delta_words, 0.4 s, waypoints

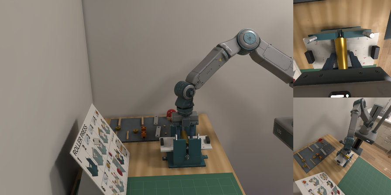R 142 652 1198, 0 100 -3, 100 0 2, 44. Base. Camera 753, -1 35 94, 100 4 0

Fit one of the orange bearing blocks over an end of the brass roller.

R left 3 up 82 away 6 tipaway 2 ccw 3
